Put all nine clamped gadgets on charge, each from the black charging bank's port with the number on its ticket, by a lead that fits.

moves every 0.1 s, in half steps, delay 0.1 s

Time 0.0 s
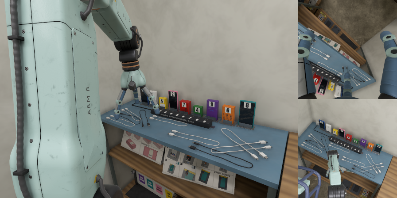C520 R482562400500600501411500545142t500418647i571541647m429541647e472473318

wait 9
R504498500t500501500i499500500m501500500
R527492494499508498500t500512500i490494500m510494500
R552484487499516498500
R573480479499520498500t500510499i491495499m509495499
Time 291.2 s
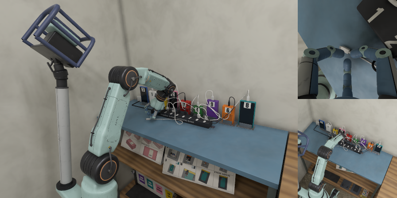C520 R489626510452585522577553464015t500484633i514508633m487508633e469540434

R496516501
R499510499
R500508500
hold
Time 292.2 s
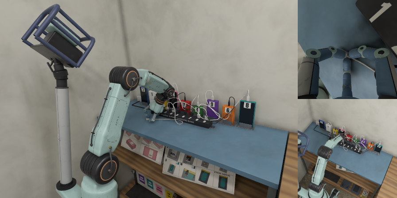C520 R488630510452585522577553464007t500489632i511504632m489505632e469540435

Rt500504501
R499508501t500501499i498501499m502501499
Rt500503499i495499497m506498497
Rt500503498i494498496m506498496
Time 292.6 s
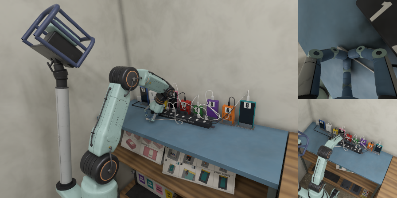C520 R488629510452585522577553464004t500491632i510504633m490504633e469540435

hold
hold
hold
R499506501
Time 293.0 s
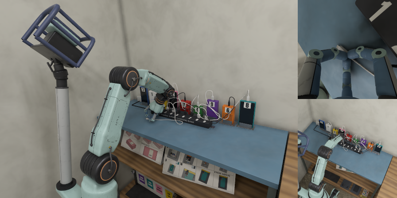C520 R488630510452585522577553464002t500492631i509503632m491503632e469540435

R499500501
R499492501
R500480500
R500468500
R500462500
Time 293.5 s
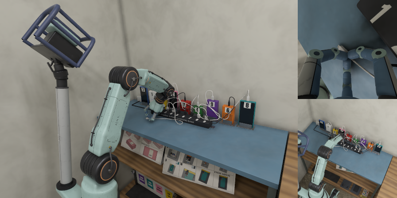C520 R488627510452585522577553464002t500493631i509504632m491504632e468539434

R500462500
R499476499
R500492500
hold
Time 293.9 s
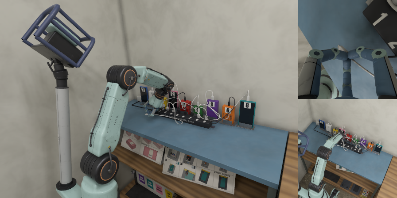C520 R488620510452585522577553464002t500493631i509504632m491504632e467538432

hold
R500476500501498496500
R499450504504494490500
R490438521509484478500
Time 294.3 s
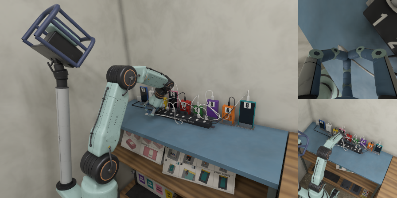C520 R488617510453585523578552466002t500493631i509504632m491504632e465537431

R481434541515474466500
R472436560518466458500
R468442570518462455500
R466448574516460454500
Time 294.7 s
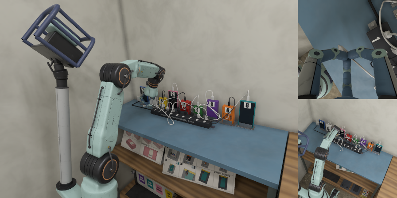C520 R485605518469592524592535485002t500493631i509504632m491504632e461535429

R466448574516460451500
R466450572516462451500
R465450570519462451500
R466452572519462451500
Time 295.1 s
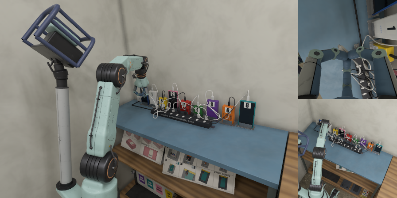C520 R478594534496595529599500516002t500493631i509504632m491504632e456535433

R466450572518464449500
R468448576519466448500
R470450579519468448500
R480462583516472451500
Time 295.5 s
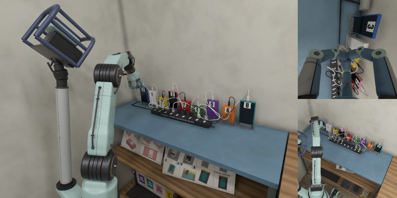C520 R472582550521588544584461538002t500493631i509504632m491504632e451536437

R494478583513478456500
R513496574509486463500
R526510561506492469500
R534520553503494475500
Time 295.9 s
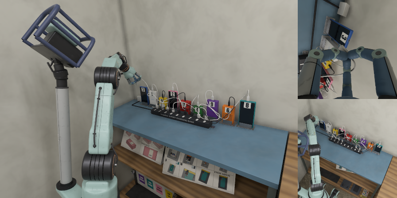C520 R471576568539573556559434546002t500493631i509504632m491504632e447541446

R535524544502496479500
R532522536502500482500
R525516529502500487500
R515510516502500493500
